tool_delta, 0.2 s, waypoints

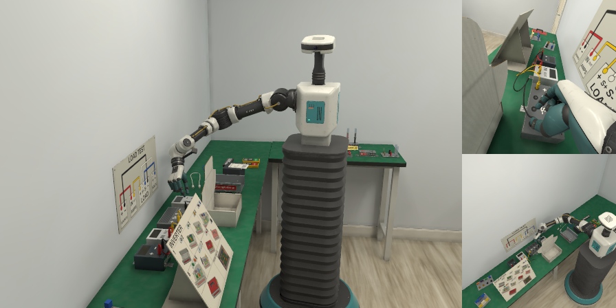R -226 775 1883, 36 92 -18, -35 -5 -94, 10, tips 15 29 124, 15 63 126, 6 45 77, -10 40 67, -21 39 59. Base. Camera 920, 0 30 96, 100 1 0

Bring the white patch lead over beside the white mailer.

R502500501500497498499t500500499i499500500m500499499r500500500l500500500 B500500500
